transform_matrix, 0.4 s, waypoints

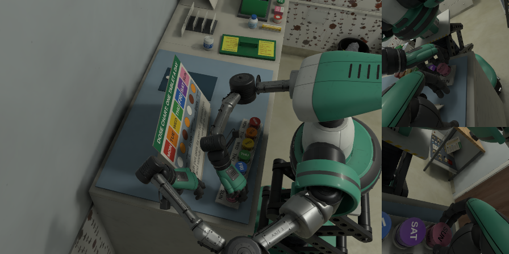R 311 163 66, 2 5 -100, -88 48 1, 37, tips 15 20 124, 24 72 125, 6 72 125, -10 43 56, -21 42 51. L 452 250 122, -1 0 -100, 86 51 -1, 50, tips 15 -14 124, 24 -79 125, 6 -79 125, -10 -40 66, -22 -39 59. Base. Camera 335 755 1172, 13 -59 -79, -97 -25 2
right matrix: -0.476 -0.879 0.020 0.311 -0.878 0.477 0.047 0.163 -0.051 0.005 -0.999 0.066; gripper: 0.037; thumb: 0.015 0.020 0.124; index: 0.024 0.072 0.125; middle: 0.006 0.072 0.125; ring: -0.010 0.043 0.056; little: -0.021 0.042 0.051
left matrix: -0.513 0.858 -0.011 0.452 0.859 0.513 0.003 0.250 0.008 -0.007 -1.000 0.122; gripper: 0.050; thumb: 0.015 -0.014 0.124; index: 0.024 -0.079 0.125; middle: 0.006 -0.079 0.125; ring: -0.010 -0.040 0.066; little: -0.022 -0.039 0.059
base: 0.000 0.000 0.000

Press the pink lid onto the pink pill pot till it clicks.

right matrix: -0.477 -0.879 -0.003 0.311 -0.879 0.477 0.005 0.162 -0.003 0.005 -1.000 0.064; gripper: 0.022; thumb: 0.017 0.031 0.122; index: 0.023 0.067 0.124; middle: 0.006 0.066 0.124
left matrix: -0.513 0.858 -0.011 0.452 0.858 0.513 0.003 0.250 0.008 -0.008 -1.000 0.122; little: -0.021 -0.039 0.059
